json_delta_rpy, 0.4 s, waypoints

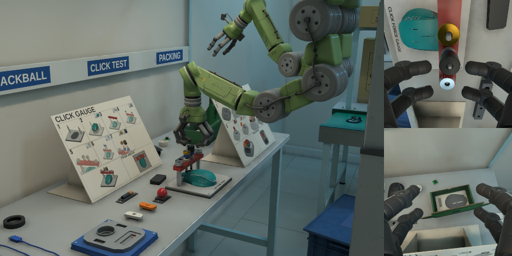R 603 -352 429, 67 -6 -74, -9 -100 0, 74, tips 18 -45 146, 18 45 147, -18 45 147, -18 -45 147. L 487 112 127, 0 -7 -100, 100 -1 0, 38, tips 19 27 131, 18 -27 130, -18 -27 131, -18 26 131. Base. Camera -142 1380 562, 43 -86 -25, -89 -45 1

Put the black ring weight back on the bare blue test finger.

{"right": {"position": {"x": -0.3, "y": -0.2, "z": 0.1}, "thumb": {"thumb_x": 0.0, "thumb_y": 0.1, "thumb_z": 0.0}, "index": {"index_x": 0.0, "index_y": -0.2, "index_z": 0.0}, "middle": {"middle_x": 0.0, "middle_y": -0.8, "middle_z": 0.3}, "ring": {"ring_x": 0.0, "ring_y": 0.0, "ring_z": -0.1}}, "left": {"position": {"x": -0.1, "y": 19.7, "z": 66.0}, "rotation": {"roll": 0.0, "pitch": 0.1, "yaw": 0.0}, "thumb": {"thumb_x": 0.0, "thumb_y": -0.2, "thumb_z": 0.0}, "index": {"index_x": 0.0, "index_y": -0.4, "index_z": -0.1}, "middle": {"middle_x": 0.0, "middle_y": -0.4, "middle_z": 0.1}, "ring": {"ring_x": 0.0, "ring_y": 0.3, "ring_z": 0.2}}}
